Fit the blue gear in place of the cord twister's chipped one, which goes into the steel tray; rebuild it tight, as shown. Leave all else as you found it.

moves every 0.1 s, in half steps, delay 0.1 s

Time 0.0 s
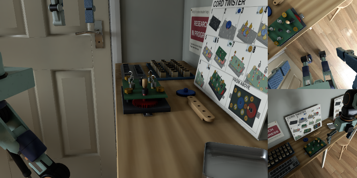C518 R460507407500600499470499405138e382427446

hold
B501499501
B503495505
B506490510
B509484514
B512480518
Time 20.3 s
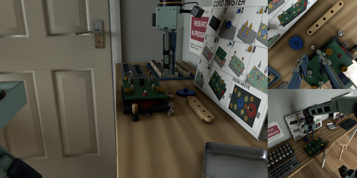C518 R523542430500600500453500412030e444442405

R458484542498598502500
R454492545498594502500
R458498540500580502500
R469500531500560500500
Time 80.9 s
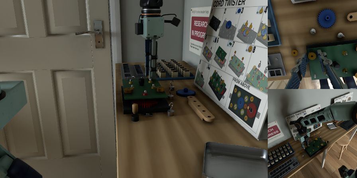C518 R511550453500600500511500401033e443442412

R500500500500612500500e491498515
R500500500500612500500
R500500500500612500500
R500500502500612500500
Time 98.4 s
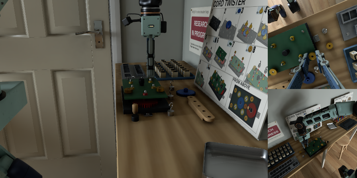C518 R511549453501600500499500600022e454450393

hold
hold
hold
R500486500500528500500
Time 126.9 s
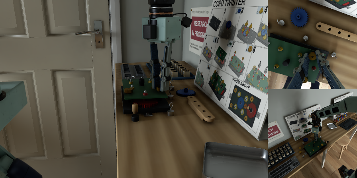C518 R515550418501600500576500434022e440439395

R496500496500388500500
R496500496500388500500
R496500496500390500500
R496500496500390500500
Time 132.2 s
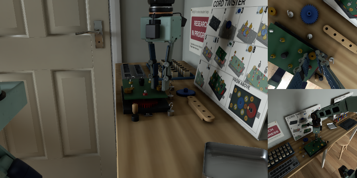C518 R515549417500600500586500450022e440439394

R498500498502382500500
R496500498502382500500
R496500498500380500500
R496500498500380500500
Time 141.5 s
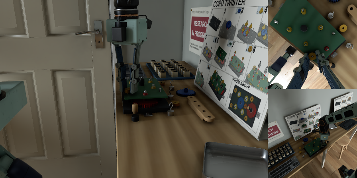C518 R492550416500600500593500462022e422430399

R500500498500388498500
R500500498500390498500
R500500498500390498500
R500500498500390498500
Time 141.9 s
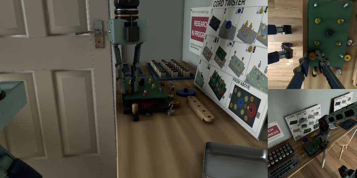C518 R492550416500600500589500545022e423430396

R500500498500390498500
R500500498500394498500
R500500498500434500500
hold
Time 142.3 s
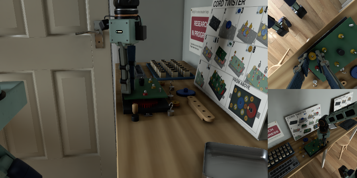C518 R492550416500600500532500595022e423431394

hold
hold
R500500498500500500511
hold
hold
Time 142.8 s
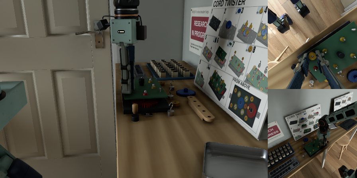C518 R492550416500600500528500596027e423431394

hold
R498500502500526500500
R498500500500572500500
R500500500500602500500
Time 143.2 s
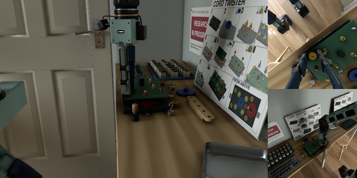C518 R492550416500600500543500591033e423430394

R500500500500610500500
R500500502500610500500
R500498500500612502500
R502500500500612502500
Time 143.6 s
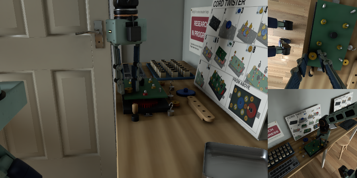C518 R492550416500600500592500540033e422430396

R502500500500612500500
R500500500498610500500
R498500500500612502500
R500500500500610502500
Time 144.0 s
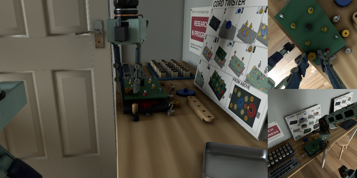C518 R492550416500600500590500457033e422430399

R500500500500612500500
R500500502500612500500
R500500500500610502500
R500500500500612502500
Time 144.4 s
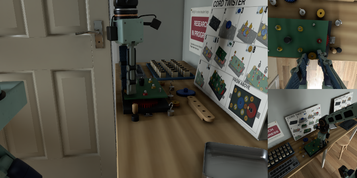C518 R492550416500600500528500404033e421430401

R500500500500610500500
R500500500498610500500
R500500500500610502500
R500500500500610502500
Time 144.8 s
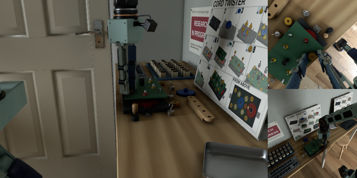C518 R492550416500600500447500415033e421430403

R500500500500608500500
R500500500500612500500
R500500500500610500500
R500500500500612502500
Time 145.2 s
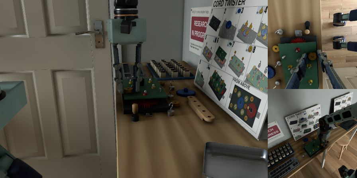C518 R492550416500600500400500494033e420430406

R500502500500610502500
R502500500498612500500
R500500500498610500500
R500500500500586500480
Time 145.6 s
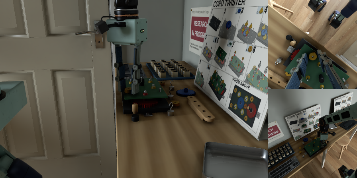C518 R492550416500600500422500563033e420430408

R500500500500540500500
hold
hold
hold
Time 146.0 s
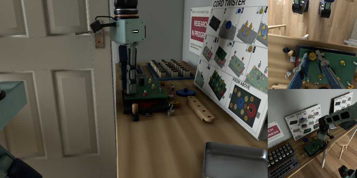C518 R492550416500600500453500588023e420430409

hold
R502500498500474500500
R500500498500430500500
R500498498500398500500
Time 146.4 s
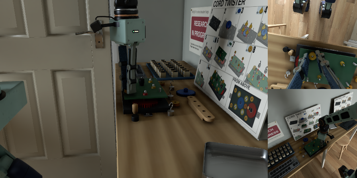C518 R492550416500600500446500584022e420430409

R500498498500390498500
R500498498500388498500
R500500498500388500500
R500500498500388500500
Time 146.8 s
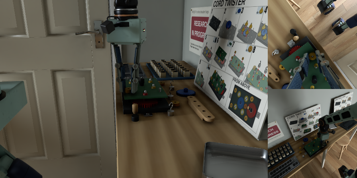C518 R492550416500600500402500520022e420430406

R500500498500388498500
R500500498500390498500
R500498498500388500500
R500498498500388500500
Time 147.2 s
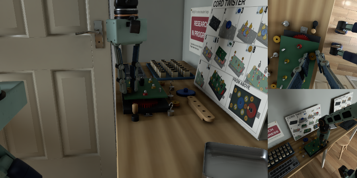C518 R492550416500600500427500431022e421430404

R500498498500390500500
R500498498500390500500
R500500498502390498500
R500500498502390498500
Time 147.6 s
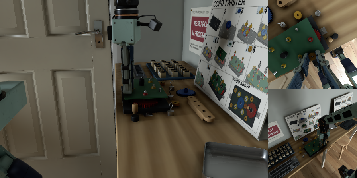C518 R492550416500600500493500400022e421430402

R500500498500390500500
R500500498500390500500
R500500498500390500500
R500498498500390500500
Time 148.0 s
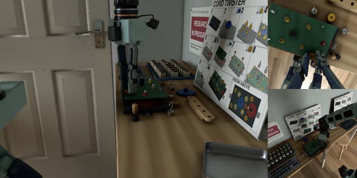C518 R492550416500600500570500428022e422430400

R500498498500388498500
R500498498500388498500
R500498498500388498500
R500500498500390498500
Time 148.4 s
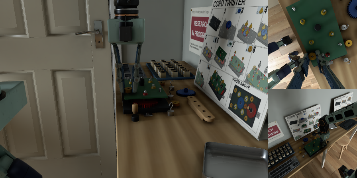C518 R492550416500600500600500505022e422430398

R500500498500388498500
R500500498500390498500
R500500498500388498500e502502480
R500500498500412500500
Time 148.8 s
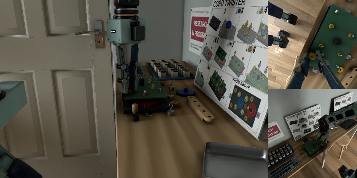C518 R492550416500600500563500577022e423430395

R500500498502460500500
hold
R500500498500500500500
hold
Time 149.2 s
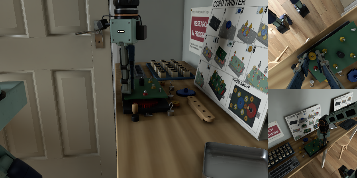C518 R492550416500600500528500596022e423431393

hold
R500500498500500500512
hold
hold
R500500500500502500500
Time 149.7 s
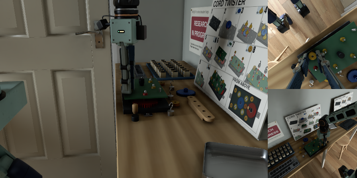C518 R492550416500600500528500596028e423431393

hold
hold
R500500500500526500500
R500500500500570500500
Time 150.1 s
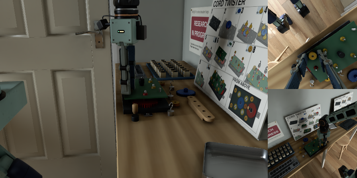C518 R492550416500600500528500596034e423431393

R498500502500600500500
R498500502500610502500
R500500500500612502500
R502498500498612500500
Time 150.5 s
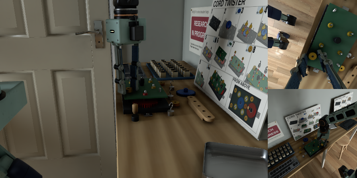C518 R492550416500600500581500559034e423430395

R500498500498612500500
R500500500500612500500
R500500500500612502500
R500500500500612502500
